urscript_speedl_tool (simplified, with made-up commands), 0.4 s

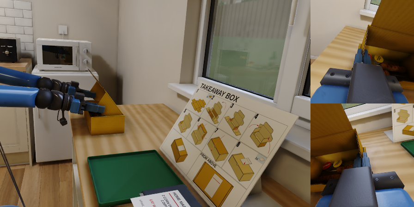R -203 305 990, 91 22 35, 36 1 -93, 6. L -291 305 1216, 90 22 37, 38 -1 -93, 6. Base. Camera 417, 2 26 97, 100 -7 0

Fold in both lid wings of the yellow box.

right: speedl(in_tool([0.000, 0.000, 0.000, 0.00, 0.00, 0.00]), a=5)
right: rq_move(254)
left: speedl(in_tool([0.000, 0.000, 0.000, 0.00, 0.00, 0.00]), a=5)
left: rq_move(189)
set_base([0.000, 0.000, 0.000])
